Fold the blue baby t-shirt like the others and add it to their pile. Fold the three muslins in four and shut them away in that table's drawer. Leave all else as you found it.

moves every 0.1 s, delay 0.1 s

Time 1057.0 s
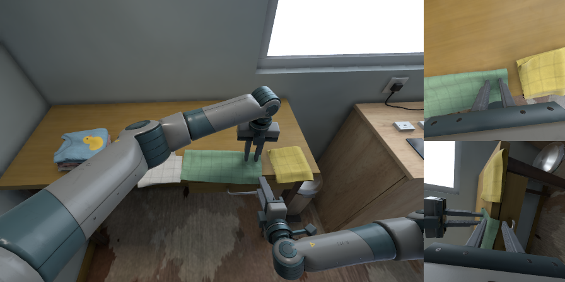C549 R535664341496534594502594466043e619620284 L528660364500600500600500496025e452594327 E497549

L499504500500500500497
L499502501
L499500503
L498499505
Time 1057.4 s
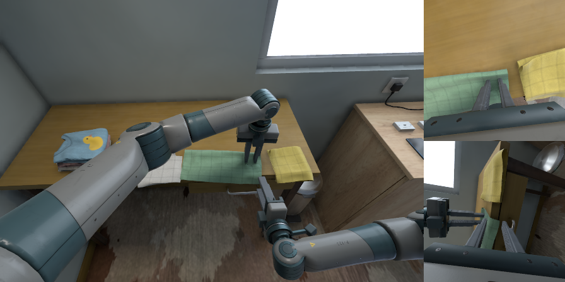C549 R535664341496534594502594466043e619620284 L528662365500600500600500496022e452595326 E497549

L498499507
L498499507
L498499506500500500503
L499498504
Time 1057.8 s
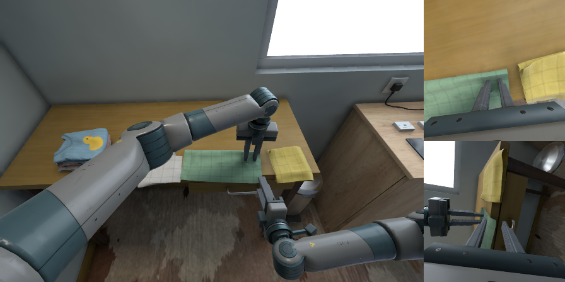C549 R535664341496534594502594466043e618620284 L528662367500600500600500496022e453594327 E497549

L499497502501500500497
L499496500
L499496499
L499497499500500500500
